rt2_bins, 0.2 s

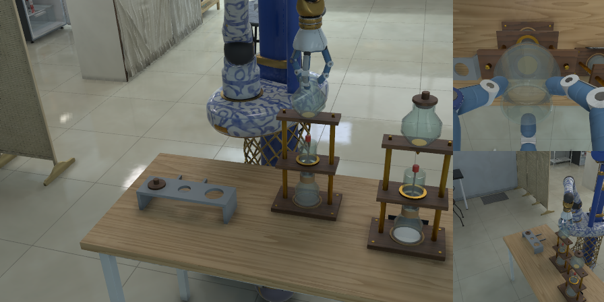R 276 434 417, 0 0 -100, 14 99 0, 45, tips 0 -32 146, 25 14 146, -27 15 146. Base. Camera 1404 1160 957, -64 -60 -49, -66 75 -7

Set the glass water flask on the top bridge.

0 128 128 128 128 128 128 165 128 111 134 148 141 137 108 141 137 128 128 128
